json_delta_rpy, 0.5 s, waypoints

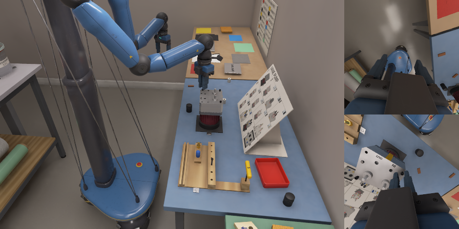R 525 39 1024, 0 -1 -100, -70 71 -1, 16. L 239 516 1003, 0 0 -100, 88 -47 0, 77. Base. Camera 539 -1079 1650, -13 80 -59, 99 14 -3

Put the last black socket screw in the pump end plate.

{"right": {"position": {"x": -12.1, "y": -59.7, "z": 16.0}, "rotation": {"roll": 0.3, "pitch": 0.2, "yaw": 45.7}, "grip": 0.26}, "left": {"position": {"x": 0.0, "y": -0.2, "z": 0.1}}, "base": {"forward": 0.1, "left": 0.0, "turn_left": 0.0}}
